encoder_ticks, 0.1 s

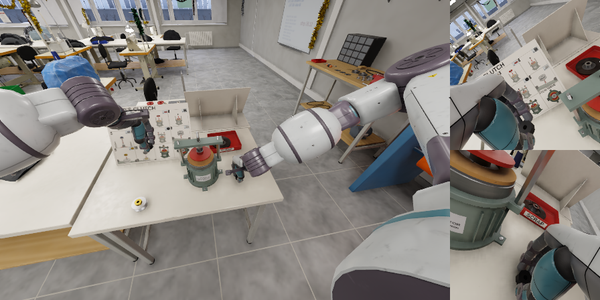R joints -48 118 37 128 26 -61 111, 591 -317 21, -1 0 -100, 95 -31 0, 19, tips 21 37 153, 34 76 154, 9 77 154. L joints 117 39 -88 112 58 -71 61, 735 14 255, 0 0 -100, -95 30 0, 19, tips 22 -38 153, 33 -77 155, 9 -77 155. Torso joints 432. Camera 211 -39 631, 65 -35 -68, -47 -88 0
1508,3396,2474,3500,2347,1351,3310,19,21,37,153,34,76,154,9,77,154,3377,2488,1044,3321,2710,1239,2738,19,22,-38,153,33,-77,155,9,-77,155,432

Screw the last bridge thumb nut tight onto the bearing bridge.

1508,3395,2474,3501,2347,1352,3311,4,23,51,149,33,69,152,9,70,151,3398,2427,1052,3297,2720,1214,2761,4,23,-59,147,32,-66,151,8,-65,150,432
